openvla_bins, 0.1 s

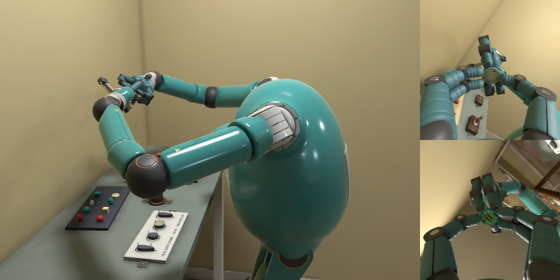R -256 -158 1255, -17 29 -94, 79 61 5, 26, tips 0 -23 130, 12 19 130, -12 19 131. L -257 -159 1257, 8 -35 93, 79 -55 -27, 24, tips 0 23 129, 12 -18 131, -12 -17 131. Base. Camera 577, -1 -95 -30

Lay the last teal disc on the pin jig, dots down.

128 128 128 128 128 128 73 128 127 128 128 131 128 128 131 128 128 128 128 128 128 128 18 128 128 128 128 128 128 128 128 128 128 128 128
